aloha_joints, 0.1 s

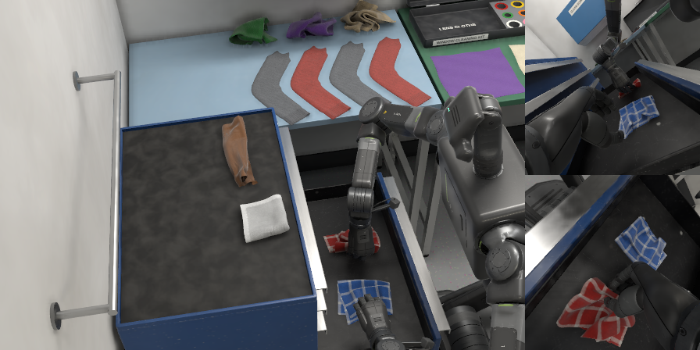R joints 45 57 -75 127 51 -73 -22, 280 -214 607, 0 -47 -88, 0 88 -47, 2, tips 16 35 124, 21 53 125, 4 53 125, -13 49 122, -28 50 109. L joints 47 62 -76 117 128 -30 -86, 322 82 691, 1 -50 -86, -1 86 -50, 43, tips 15 -18 125, 21 -75 125, 4 -75 125, -12 -76 122, -28 -78 109. Torso joints 174. Base. Camera 649 1051 2286, -5 -70 -72, -99 13 -6
[0.829, 1.080, -1.323, 2.039, 2.235, -0.520, -1.503, 0.44, 0.015, -0.018, 0.125, 0.021, -0.075, 0.125, 0.004, -0.075, 0.125, -0.012, -0.076, 0.122, -0.028, -0.078, 0.109, 0.782, 0.996, -1.313, 2.214, 0.885, -1.272, -0.381, 0.03, 0.016, 0.035, 0.124, 0.021, 0.053, 0.125, 0.004, 0.053, 0.125, -0.013, 0.049, 0.122, -0.028, 0.050, 0.109, 0.174, 0.000, 0.000, 0.000]

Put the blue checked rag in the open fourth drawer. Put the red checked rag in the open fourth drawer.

[0.829, 1.079, -1.323, 2.039, 2.236, -0.520, -1.503, 0.45, 0.015, -0.018, 0.125, 0.021, -0.075, 0.125, 0.004, -0.075, 0.125, -0.012, -0.075, 0.122, -0.028, -0.077, 0.109, 0.784, 0.987, -1.314, 2.216, 0.883, -1.281, -0.374, 0.33, 0.015, 0.021, 0.125, 0.021, 0.070, 0.126, 0.004, 0.071, 0.125, -0.013, 0.075, 0.123, -0.029, 0.074, 0.110, 0.174, 0.000, 0.000, 0.000]
